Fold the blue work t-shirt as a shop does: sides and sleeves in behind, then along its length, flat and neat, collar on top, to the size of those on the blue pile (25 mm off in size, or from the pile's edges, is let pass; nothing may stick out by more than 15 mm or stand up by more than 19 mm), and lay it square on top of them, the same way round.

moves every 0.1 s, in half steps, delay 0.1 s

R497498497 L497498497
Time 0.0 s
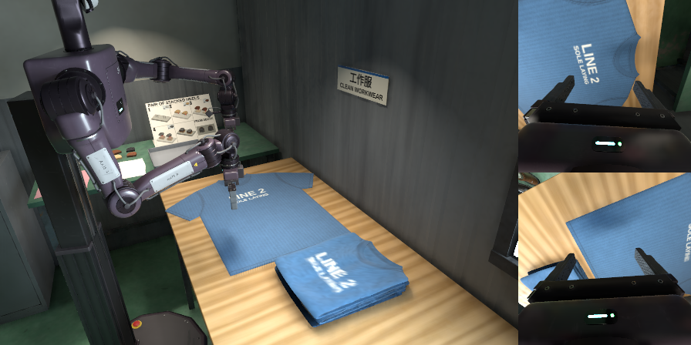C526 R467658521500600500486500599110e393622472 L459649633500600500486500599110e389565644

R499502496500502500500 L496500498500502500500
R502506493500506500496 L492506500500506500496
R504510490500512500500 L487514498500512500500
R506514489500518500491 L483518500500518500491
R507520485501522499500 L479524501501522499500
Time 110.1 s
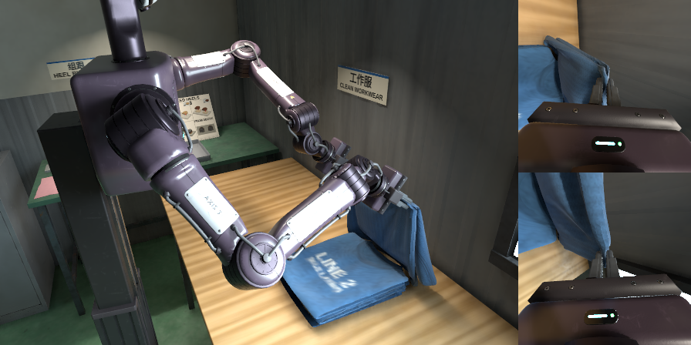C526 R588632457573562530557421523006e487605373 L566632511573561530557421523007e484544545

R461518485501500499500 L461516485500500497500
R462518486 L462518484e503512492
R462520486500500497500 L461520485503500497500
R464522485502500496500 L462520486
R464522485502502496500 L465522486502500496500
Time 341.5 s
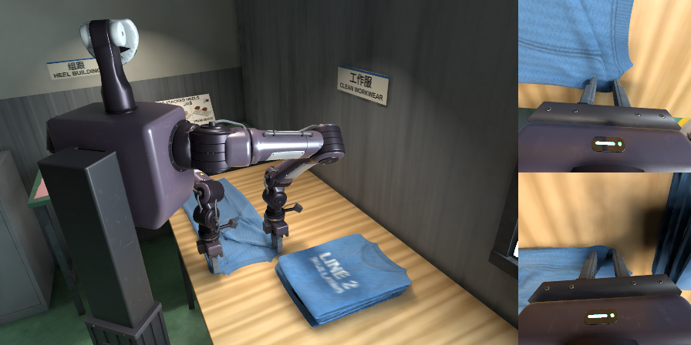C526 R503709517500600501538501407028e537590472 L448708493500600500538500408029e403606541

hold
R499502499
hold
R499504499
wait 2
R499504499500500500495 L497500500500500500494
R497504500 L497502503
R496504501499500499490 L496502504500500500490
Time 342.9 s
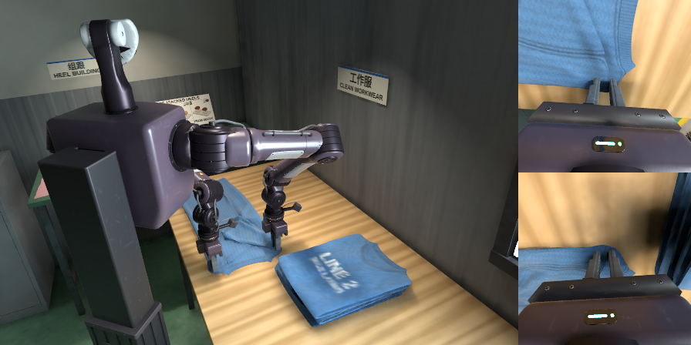C526 R502709518500600501538500408012e536590473 L448709494501600500538499408011e402606542

R496504501499500501494 L496502507500500500494
R494506506499500501494 L494502508500500500495
R496504504 L494504508
hold
hold
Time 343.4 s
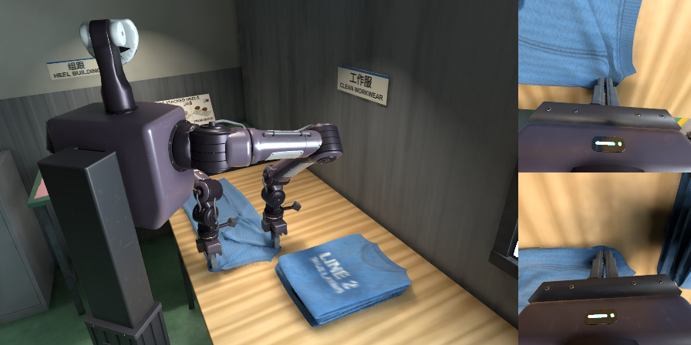C526 R502709519500600500538500408004e536591474 L447709495501600499538499408003e401606543

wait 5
L496504501501500501497
R497506500
hold
hold
hold
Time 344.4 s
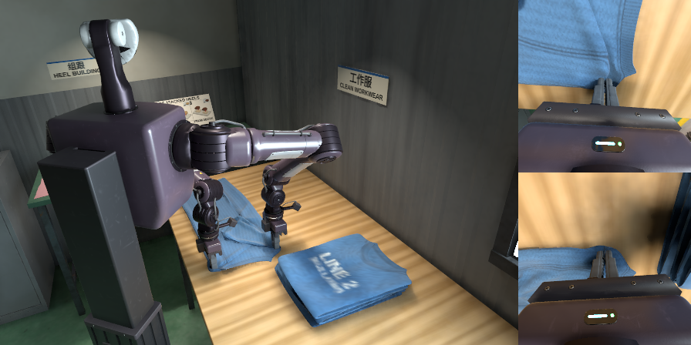C526 R502709520500600500538500408004e535591475 L447709495500600499538499408002e401606543

hold
hold
R497504500500500500497
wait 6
R497500500503500500500 L496498504503500500500
R497492503 L494492506504500502500
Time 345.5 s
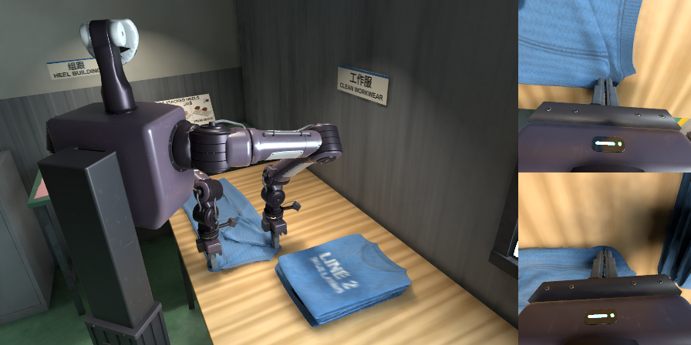C526 R502709520500600501538501408002e536591474 L447709496500600500538500408002e401606543

R497484506504500502500 L494484506504500502500
R494474508506500503500 L493474507506500503500
R491466511508500503500 L491468511508500503500
R491462514508500503500 L490464515510500504500
R491462517507500502500 L487462518508500503500
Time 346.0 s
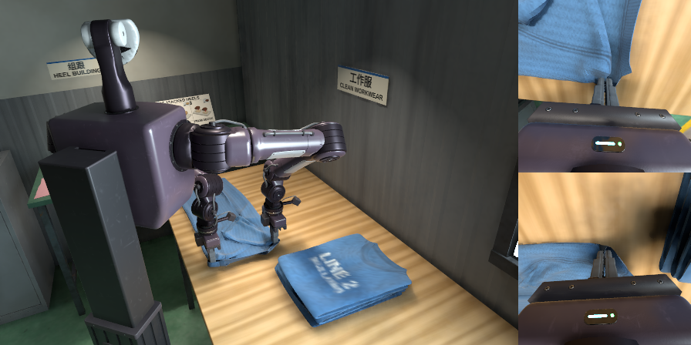C526 R501702523497600507538507408002e538588470 L445702499497600506538507408002e402601544

R491462520507500502500 L488462520508500503500
R487464521506500503500 L488464522507500504500e507464507
R487464521506500503500 L488464522506500503500e511450506
R487464524507500502500 L487464524507500502500e510440507
R487466524507500502500 L485466522507500502500e508446503
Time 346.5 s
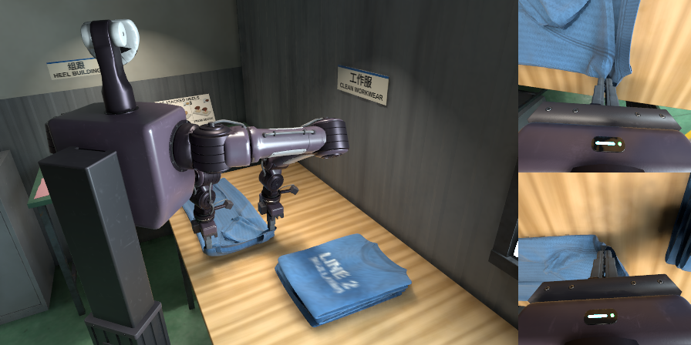C526 R498692529495599513538513408002e538584468 L443691505495599513538514409002e404590546

R485466525506500503500 L485468522506500503500e501456504
R485468525506500503500 L487470524504500504500e500458503
R485470525 L487470527e496452507
R485470525e500498511 L484472527e484458512
R485470528e489488529 L484472527
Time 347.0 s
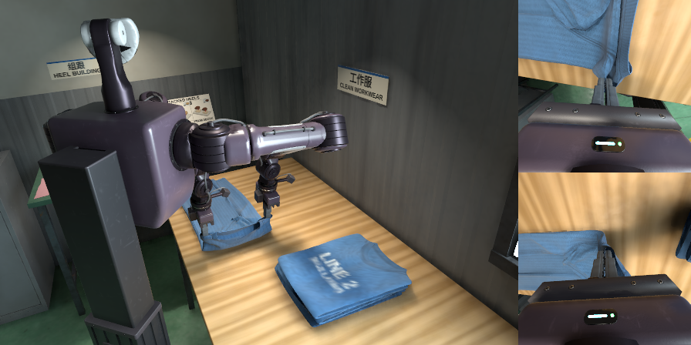C526 R495683536493598516538518409002e538582471 L439683513493598516538517409002e402577548

R484472529e489484532 L485472528
R484472529e491488528 L484472529
R485474528 L485474528e480462508
R487478524 L487480524e486454503
R488484520 L488484520e486470503
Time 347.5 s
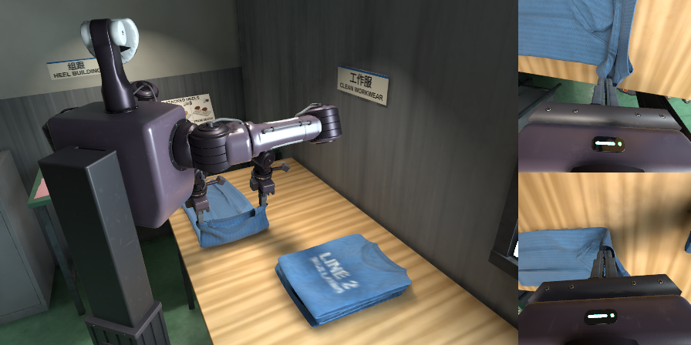C526 R491676544494599516538517409002e535578478 L436676521493598516538517409002e396568551

R491488514 L490486515e483484505
R493490513 L493490513
R494494506
L497498500
hold
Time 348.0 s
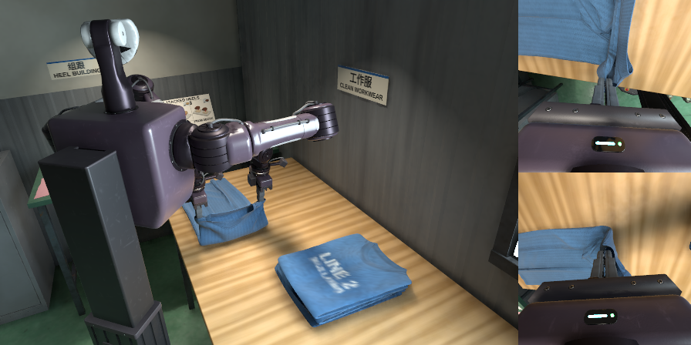C526 R490674547494599516538517409002e534577480 L435674523493599516538517409002e393565552

hold
hold
L497500500501500499500
hold
L496498498
hold
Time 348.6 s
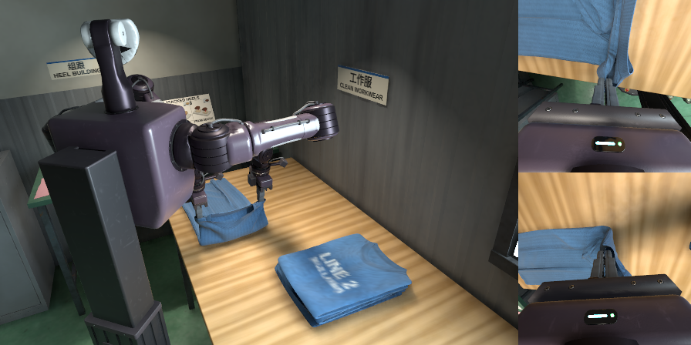C526 R490674547494598516538517409002e534577480 L435674523494598516538517409002e393565552

B502502500
B508508500
B516515500
B523522500
B529528500
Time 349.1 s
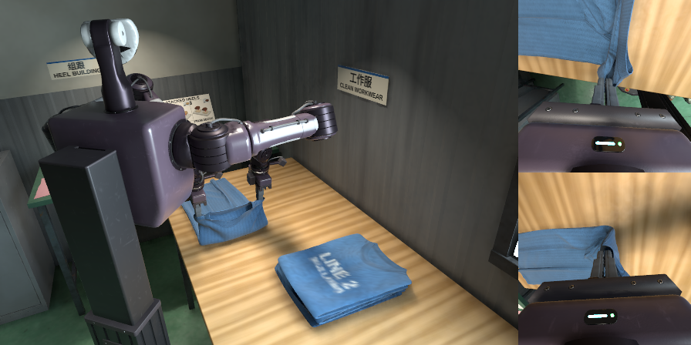C526 R488674552493598517538518409002e530578489 L432674529493598517538518409002e389565560

B535533500
B539537500
B543541500
B545543500
B547544500
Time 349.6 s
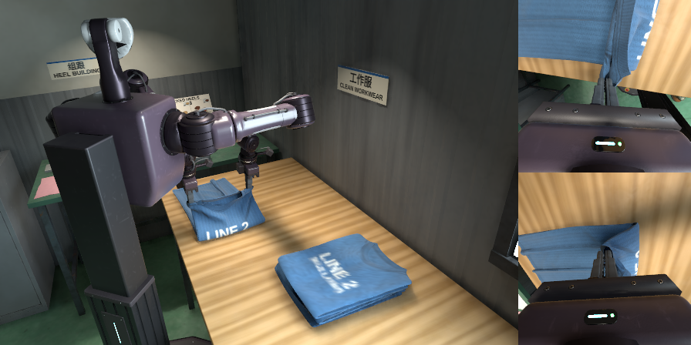C526 R475674580494598516538517409002e518577517 L420674556494598516538518409002e377565588

B547544500
B546544500
B544542500
L499498496 B541539500
B536534500
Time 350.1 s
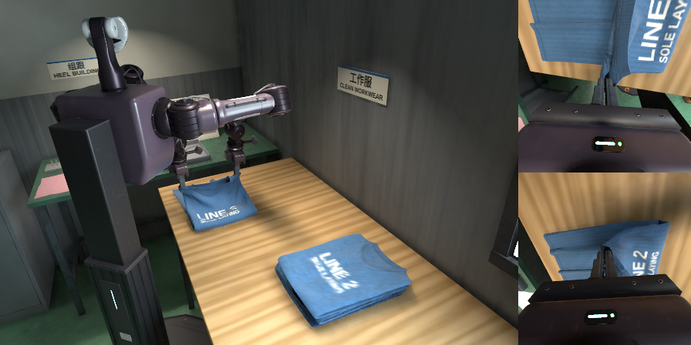C526 R461675613494599516538517409002e504577548 L406674589494598516538517409002e364565620

B531530500
B525524500
B518518500
B511511500
B505504500
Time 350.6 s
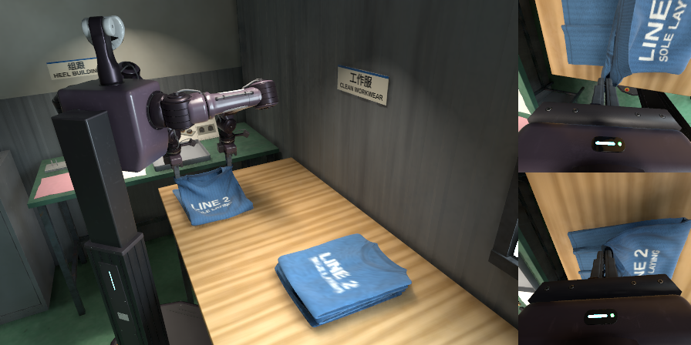C526 R453675631494599516538517409002e497577564 L398674607494599516538517409002e356565636

hold
hold
hold
hold
hold
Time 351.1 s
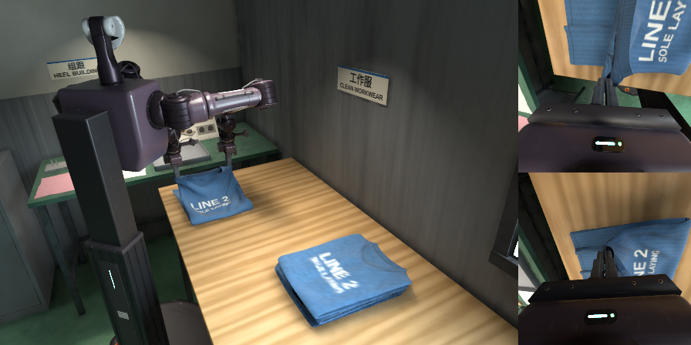C526 R454674631493598516538518409002e497577564 L398674607493598517538518409002e356565636

hold
hold
hold
R496502501499500499500 L497502500500500500500
R494506506 L494506506499500499500
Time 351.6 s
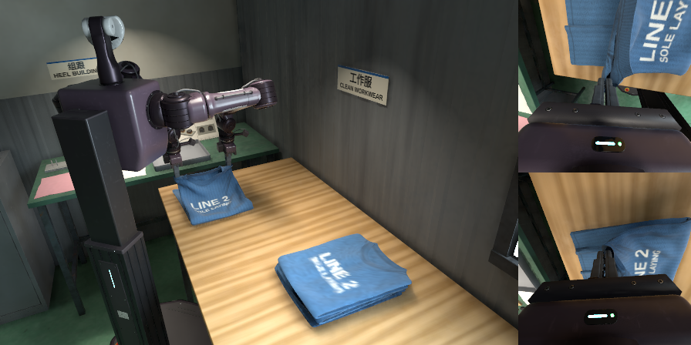C526 R453675631494599516538517409002e497578565 L398674607494598516538517409002e356565636

R491508511496500498500 L491510511496500498500
R490512515496500498500 L491514514494500497500
R488516517494500497500 L490518515493498496500
R487520518493498496500 L488522520492498497500
R487520521492498497500 L490522521492500497500
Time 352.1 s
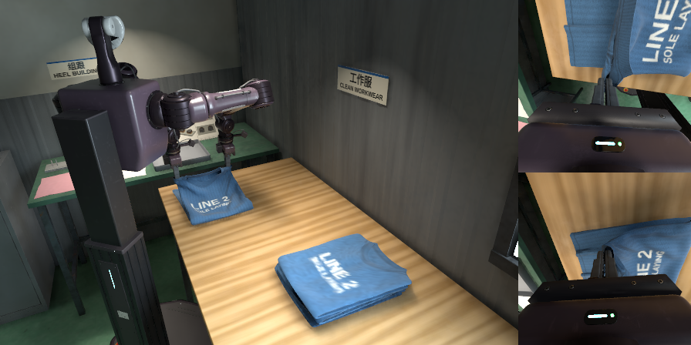C526 R451679635495599511538512408002e492579573 L396678611495599511539512409002e349568639

R487522521492500497500 L488524520493500496500
R488522520493500496500 L488524520493500496500
R488522520493500496500 L488522520492500497500
R488520520492500497500 L488522520490500496500
R488522520492500497500 L488524520492500494500
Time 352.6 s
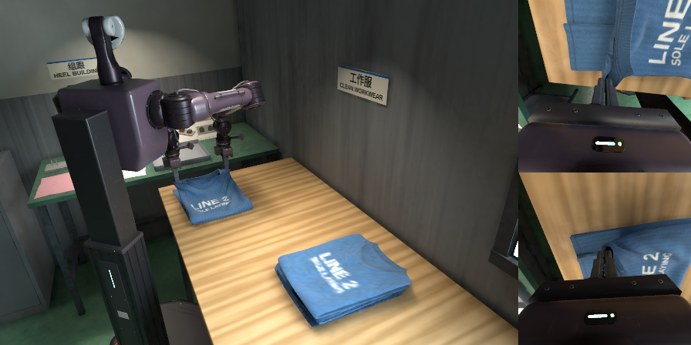C526 R448685641499600503539503408002e483583584 L394685617499600503539503408002e341572642

R488524520492500494500 L488524520493500496500
R491522520492500494500 L490524518492500497500
R490522518492500497500 L490524518490500496500e467528506
R490524518493500496500 L490522518490500496500e463536508
R490524518492500494500 L490522521492500497500
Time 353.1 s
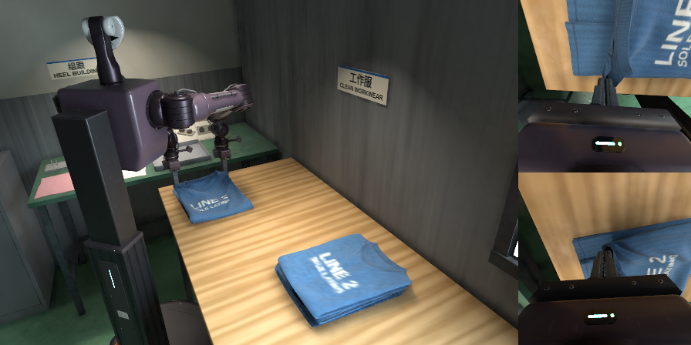C526 R446692647502600494539494408002e471588593 L391692623503600494539494408002e332578644

R490522518492500497500 L490524521493500496500
R491522520493500496500 L490524518493500496500
R493522518493500496500 L490522518493500496500
R491518517494500497500 L491518517494498497500
R493514513496500498500 L493514513496500498500
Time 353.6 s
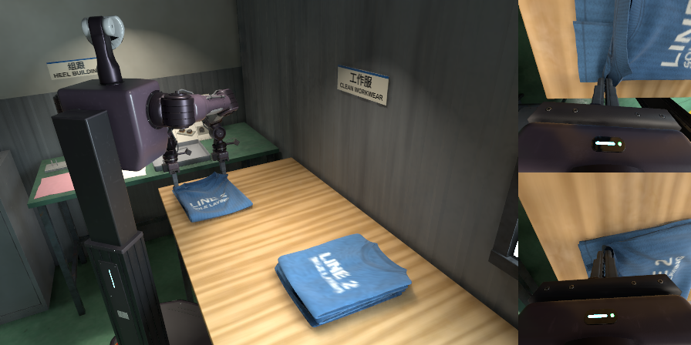C526 R443699653506599486538485409002e454594601 L388699629506599487538485409002e327582644

R494510508 L496510510496500498500
R497506503499500499500 L497508506
L499504501
R499498496
hold
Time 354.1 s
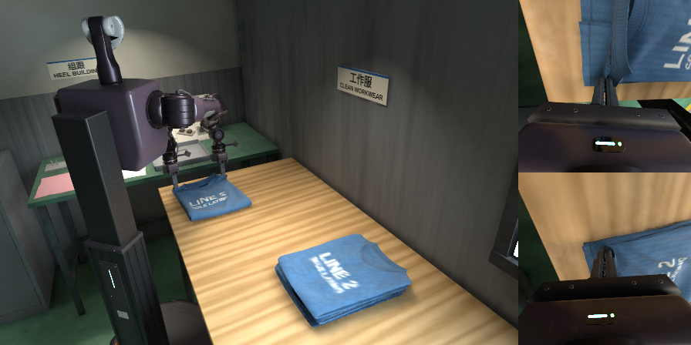C526 R442701656507599484538483409002e447597602 L388702631507599484539483409002e327584644

hold
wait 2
R502498493 L500498497
R502498490 L502498496
R503498492
hold
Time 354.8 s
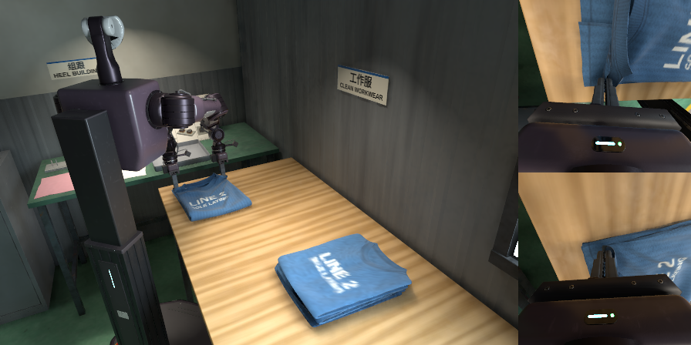C526 R442702655507599484538483409002e448597602 L388702631507599484539483409002e327584644

hold
hold
R499498496 L499500501
R499498499504498502500 L497500503503500500500
R497500500507498502500 L496500504506500503500
R500500503507500502500 L497500506507500504500
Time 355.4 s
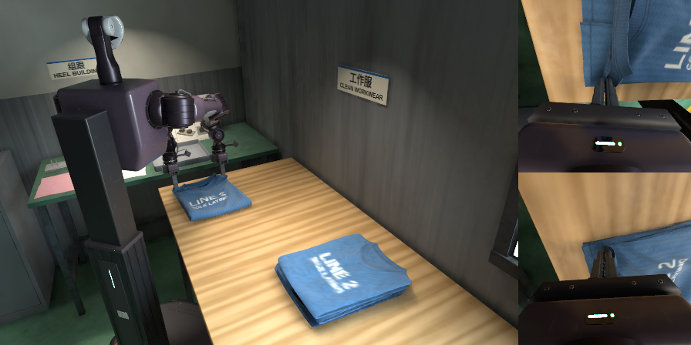C526 R442702656506599486539485409002e449596601 L387702632506599486539484409002e327584644

R498500504506500503500 L497500506508500503500
R498500504507500504500 L496502507507500502500e500508500
R496500504508500503500 L494502506506500503500e499514499
R496498504508500503500 L494500506507500504500e499514499
R497498503506500503500 L494500506507500502500
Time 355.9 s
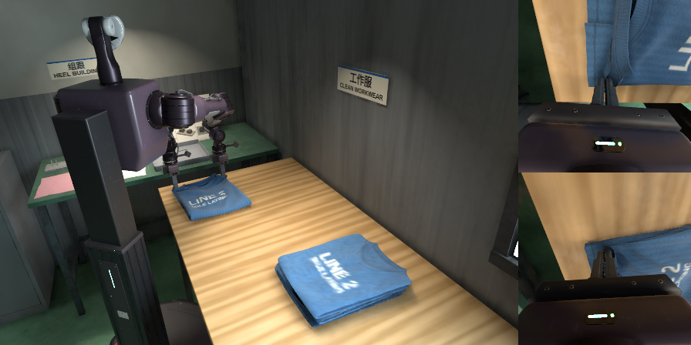C526 R442702658503600493539493408002e455595600 L386702634503600493539492408002e327585644

R500500500504500502500 L497502503504500502500
L499500501
hold
hold
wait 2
R499498499
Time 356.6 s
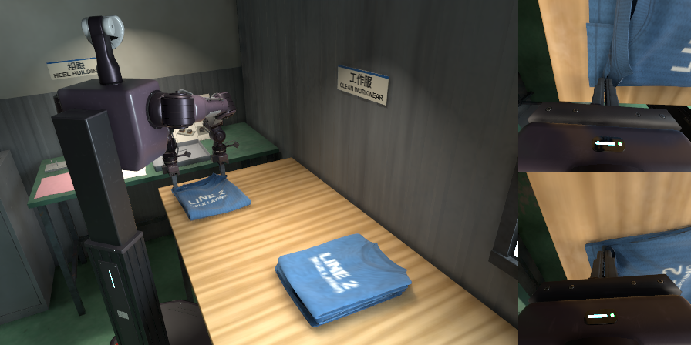C526 R442702658502600495539494408002e457595599 L386703635502600494539494408002e327586644

hold
hold
hold
R500500497501500501514 L499498499503500500515
R501500499 L499498499503500500514
R500498500501500501500 L497498503504500502500
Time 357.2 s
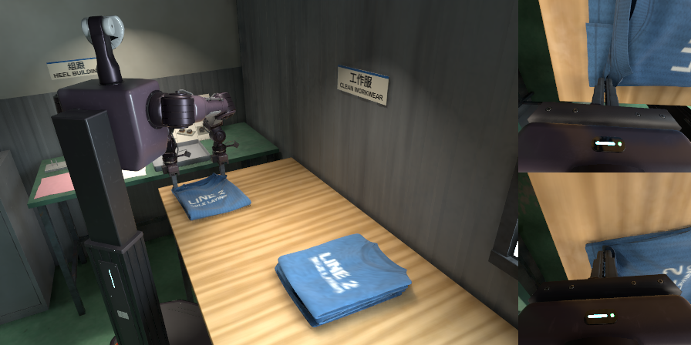C526 R441703659502600495539495408002e456596599 L386703635502600495539495408002e327585644

R496496507504500502500 L494496508506500503500e497506500
R493494513507500502500 L493494513506500503500e494508500
R490490515510500504500 L491492517507500504500e494506500
R491486517510500504500 L491488520510500504500
R493484515510500504500 L490484518510500504500
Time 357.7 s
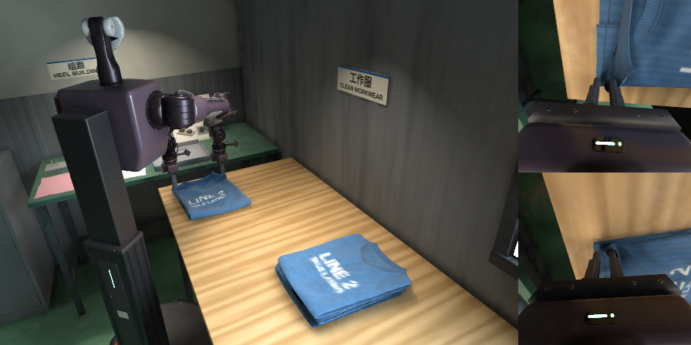C526 R440701663499600502540502408016e458595599 L384701639499600502539502408016e326586644

R493478515510500504500 L493478515510500504500
R493472513507500504500 L493474513508500503500
R494470508506500503500 L494470511507500502500
R496470504507500502504 L494470508506500503500
R497470500 L497470503
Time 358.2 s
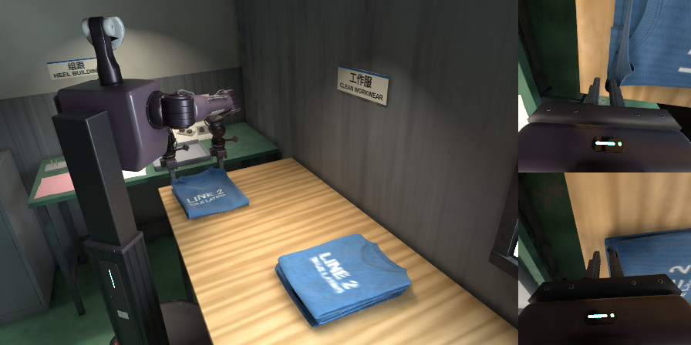C526 R438694667496599509539510409016e463591597 L382694643496600509539510408016e325581645

R501470499 L500470497501500501505
R500470497 L500472497
R499472496e497482506 L499472499500500500503
R500470497 L499470496
R500470494 L502470496
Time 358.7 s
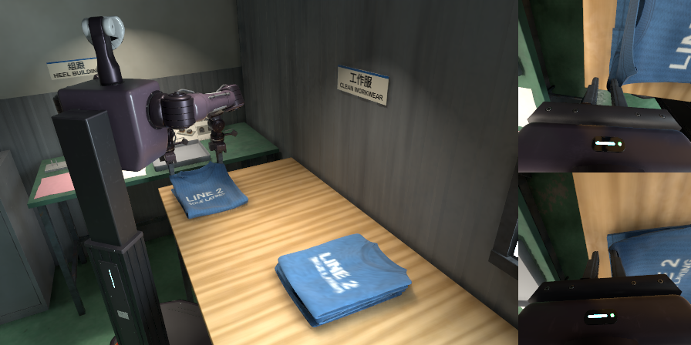C526 R438686667496599510539511409020e466586597 L382686643496599510539510408021e323577645

R502470493 L502470496
R502470493 L502470493501500501500
R502472493500500500504 L502472493
R502476493 L502478493
R502482493 L500482494
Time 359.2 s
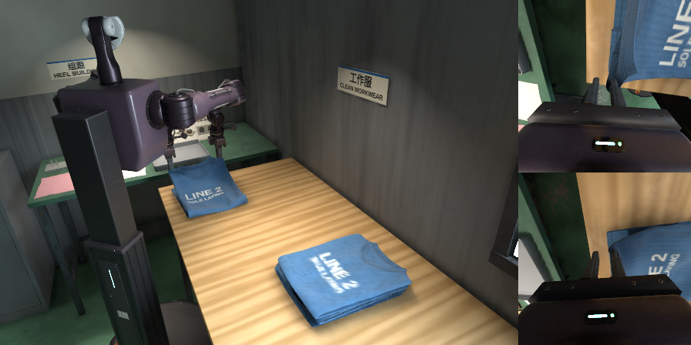C526 R439679666496599510539511409020e469582595 L383679642496599510539511409019e323573644

R502488496 L499488496
L500494497500500500505
R500496497
hold
hold
R499498496500500500503 L499498496500500500505
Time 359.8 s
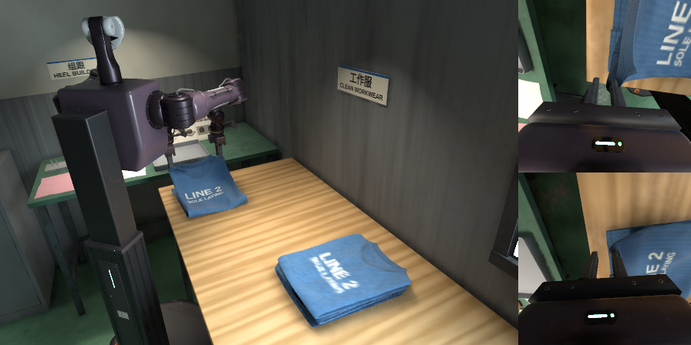C526 R439677666496599510539511409024e469581595 L383677642496599510539511409022e323572644

L499498496500500500497
L499498499
hold
R500500497500500500503
R500500497500500500494
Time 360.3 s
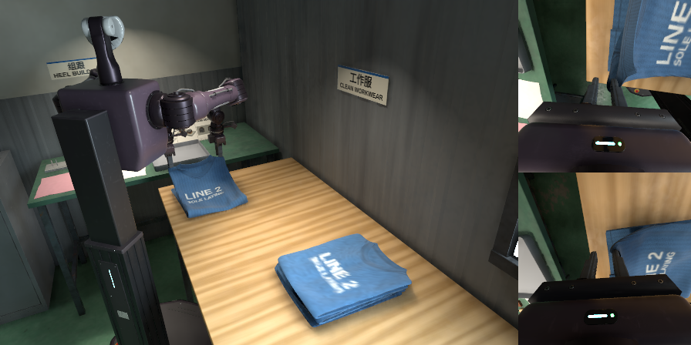C526 R439677665496599510539511409027e469581595 L383677642496599510539511409021e322572644

hold
hold
hold
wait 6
L500498497500500500497
R502498493500500500496 L500498494500500500504
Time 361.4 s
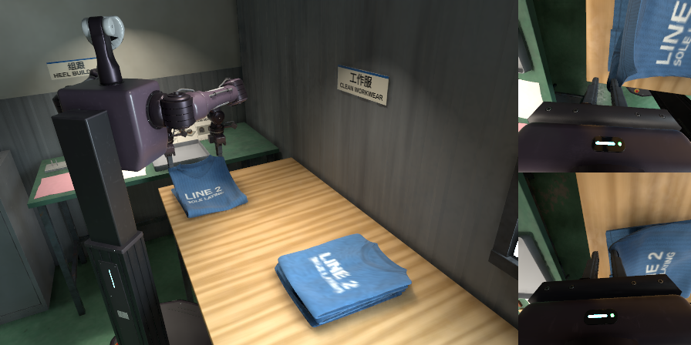C526 R439678665496599510539510409021e469581595 L383677642496599510539511409021e322572644

R502498490 L500500494
R502498493500500500491 L500500494500500500490
R502498493 L502498496
R503500492500500500488 L502498493500500500489
R502500490 L503500492
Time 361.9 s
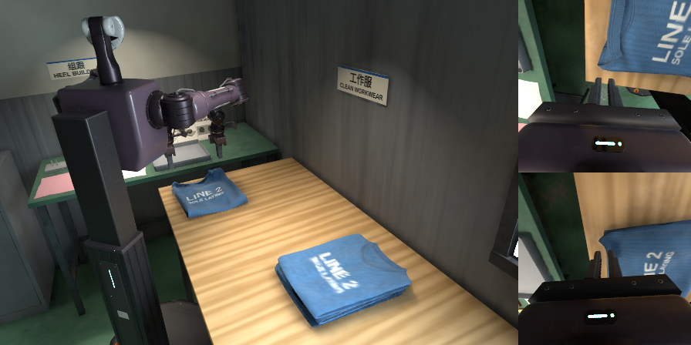C526 R440678664496599509539510409000e471581594 L383677641496599510539511409000e323572644

R503500489 L504500490
hold
hold
R497498497
hold
hold
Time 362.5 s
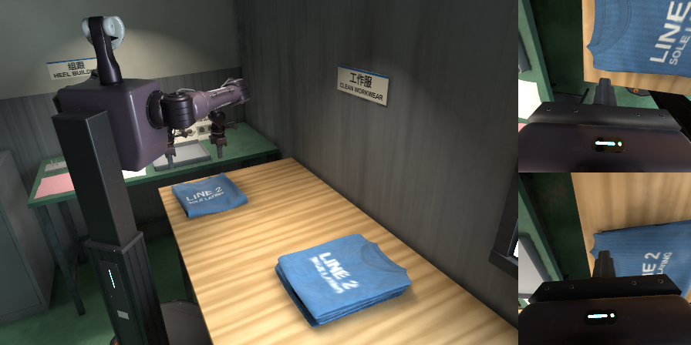C526 R440678663496599509539510409000e472581593 L384678640496599510539511409000e324572644

hold
hold
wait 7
R500498497500496500514 L499500496500496500514
R499500496500490500509 L499500496499490499509
R499502496499486499500 L502502496499484499500
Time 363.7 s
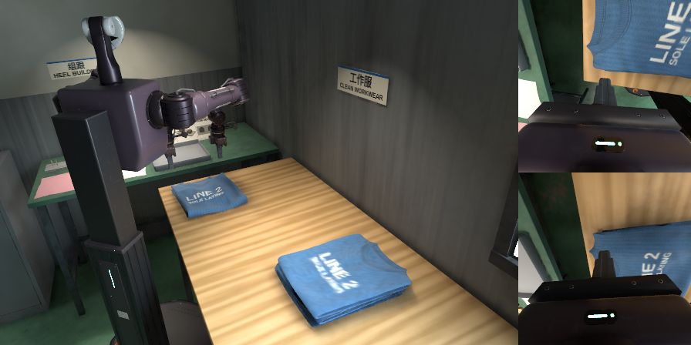C526 R440678663495599509543510410005e472581593 L384678640496599509542510410000e323573644

R497502494499480496510 L503502497499480499515
R499502496499474496500 L503504497497474497500
R497504494497470497515 L502506496499470496511
R497506494497468497500 L503508494499468496500
R497508494497466497509 L504508496497466497510
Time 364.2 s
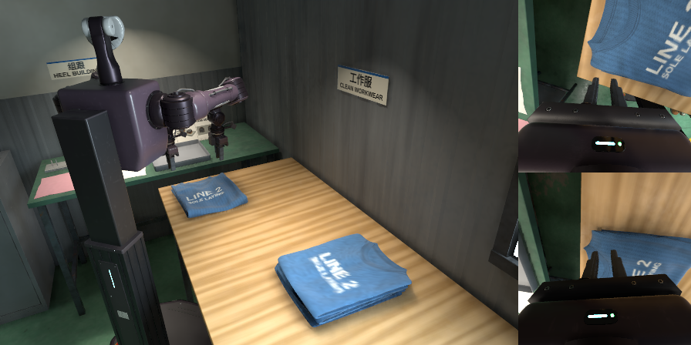C526 R439679662496600506564507424023e469580595 L385679639497600506564507424022e323576645

R497508494497466497500 L504508496497466497500
R497508494497468497507 L504508496497468497508
R497508494497468497500 L504508496497468497500e500512500
R497508494497468497508 L503508494496466496507e500508500
R497508494499466496500 L504510496496466496500e497512500
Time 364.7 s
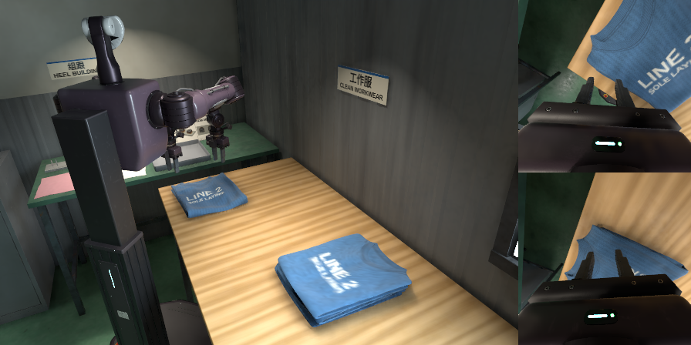C526 R439682661498600502585503448046e465579597 L386682638498600502585503448046e322579645

R497510494499466496504e478496515 L504510496497468497504
R499510493497468497500 L504510496499468499500
R497510494499468499500 L504512496500468497500
R497512494500470500500 L504512496500470497500
R497512494500470500500 L504512496500470500500
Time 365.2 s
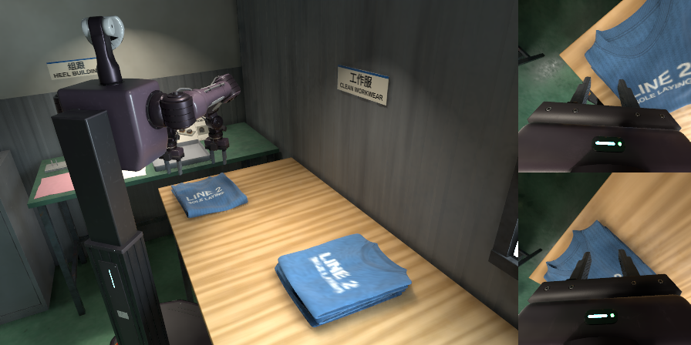C526 R438686661500600500597500477050e462578599 L387686638500600500597500477050e321584644

R497512494500470500500 L504512496500468500500
R497514494500470500500 L504514496500470500500
R499514496500470500500e491518503 L503516497500470500500
R499516496500468500500e491520503 L504516496500470500500
R497516494500470500500e489514505 L504516496500470500500
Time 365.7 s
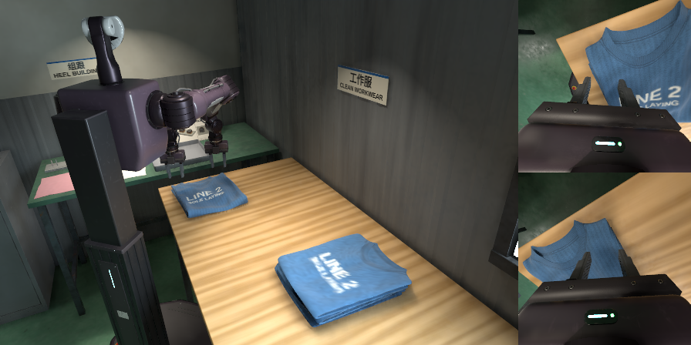C526 R438690660500600500600500507050e460580600 L389690637500600500600500507050e323589644

R496516496500470500500e489516503 L504518496500470500500
R496518496500470500500e490522501 L504518496500470500500
R497518494500470500500e490520501 L503516497500470500500
R499514496503474500500 L503514497501474499500
R499512496503480500500 L503514497501478499500
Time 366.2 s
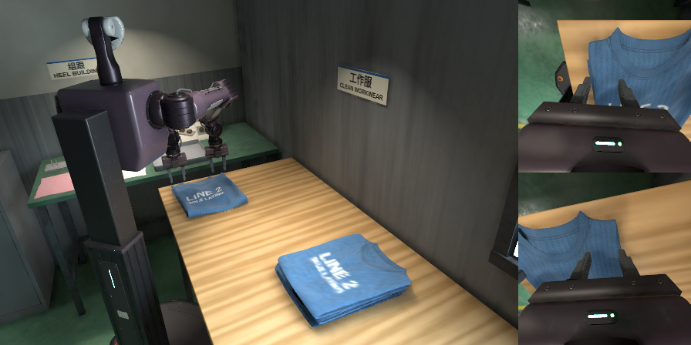C526 R437695659500600500594500535050e459584600 L390695637500600500594500535050e324593643

R499510496500484500500e491518503 L502510496500484500500
R497506497500490500500e493518501 L502506496500490500500
R499502496500496500500e494512503
Re494506503
hold
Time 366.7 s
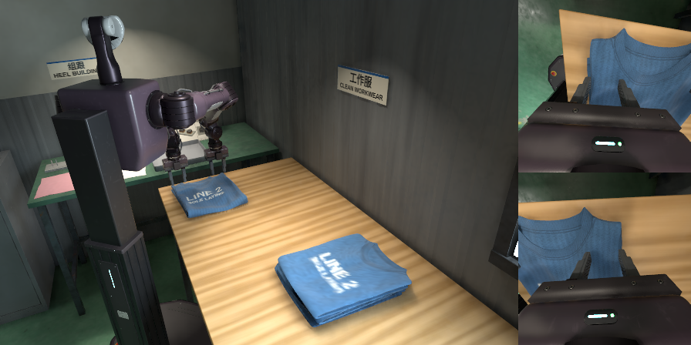C526 R436697659500600500591500542050e459586600 L390697637500600500591500542050e324595643

hold
R500500497 L500502500
R500504497 L500506500
R500510497 L499510499
R500512497 L500512500
R499514496500498500500 L501514499
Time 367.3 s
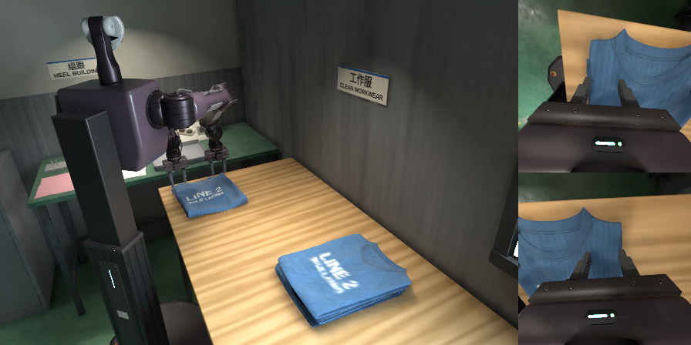C526 R437699659500600500591500542050e459587600 L390699637500600500591500542050e324596643

R500514494 L500514500
R502514496 L500514500501498501500
R500514497 L500514497
R497514497 L500514497
R500512497 L500514500
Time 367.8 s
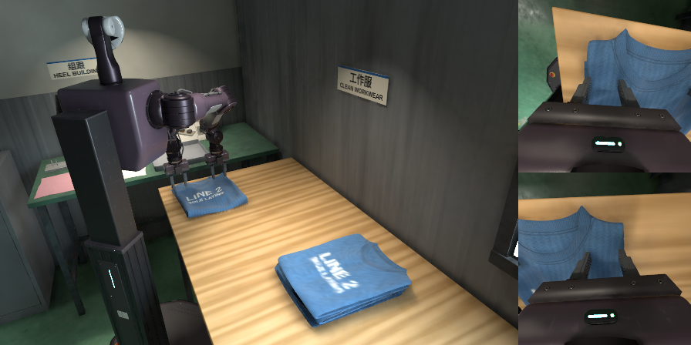C526 R436704659500600500590500543050e457590600 L390704637500600500590500543050e326599642

R500512497 L500512500
R499512496e489524503 L500512500
R499510496e492526500 L500510500
R502508496e491518503 L499508499
Re493512501
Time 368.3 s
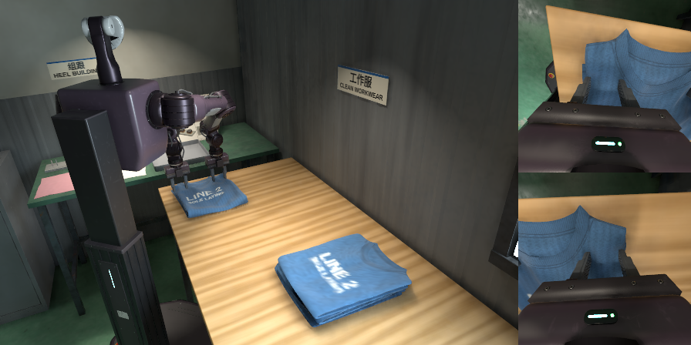C526 R436707659500600500590500543050e456594600 L390707638500600500590500543050e327600641

hold
hold
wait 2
R500500497
R500502497 L501500499
R500504497 L501502499
